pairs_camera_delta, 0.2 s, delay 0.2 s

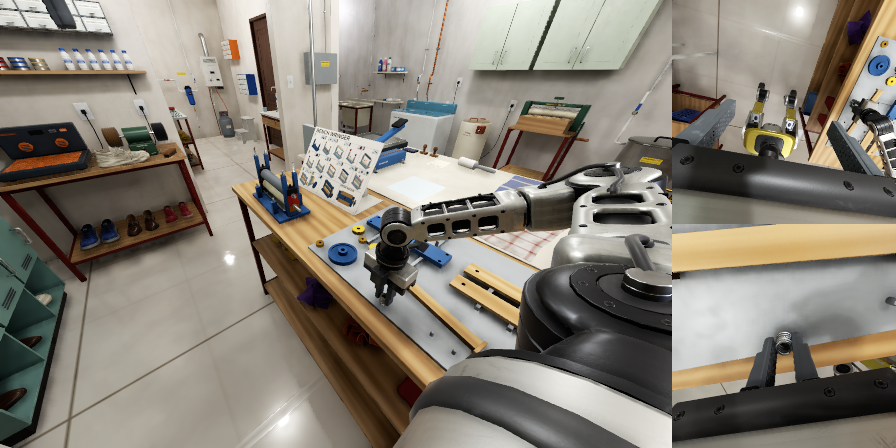R 118 177 550, 0 82 57, 65 43 -63, 19. L -245 -133 127, 0 82 57, 77 -36 53, 110. Base. Head -40 34. Camera 493, 0 -83 -56

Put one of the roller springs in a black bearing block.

R: position x=-2 y=-52 z=-32 rotation rx=+0.0 ry=+0.0 rz=+0.0 grip=-3 | L: position x=+0 y=+0 z=+0 | base forward=+0 left=+0 turn_left=+0.0
